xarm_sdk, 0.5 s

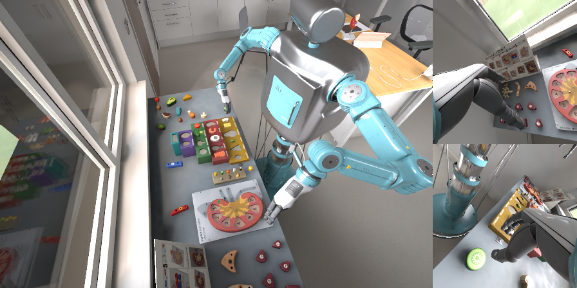R 224 -367 61, 1 0 -100, 25 97 0, 52, tips 15 13 124, 23 80 125, 6 80 125. L 458 406 374, 0 0 -100, -96 -26 0, 96, tips 15 12 123, 21 -106 124, 4 -106 125. Base. Camera 731 551 1032, -25 -56 -79, -89 46 -4
right.set_servo_cartesian([224.4, -367.0, 61.1, -180.0, 0.4, 165.8])
right.set_gripper_position(460)
right.move_thumb(14.9, 13.2, 123.9)
right.move_index(23.5, 79.9, 125.2)
right.move_middle(6.3, 80.5, 125.1)
left.set_servo_cartesian([458.2, 406.1, 374.1, -179.9, -0.3, -74.8])
left.set_gripper_position(850)
left.move_thumb(15.2, 12.0, 123.1)
left.move_index(21.2, -105.7, 124.2)
left.move_middle(4.1, -106.2, 125.3)
base.move(0.0, 0.0, 0.0)

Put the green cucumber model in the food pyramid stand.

right.set_servo_cartesian([197.1, -409.6, 43.5, -180.0, 0.4, 165.5])
right.set_gripper_position(464)
right.move_thumb(14.7, 13.4, 124.0)
right.move_index(23.5, 80.1, 125.2)
right.move_middle(6.2, 80.6, 125.1)
left.set_servo_cartesian([458.6, 406.2, 374.1, -180.0, -0.2, -74.8])
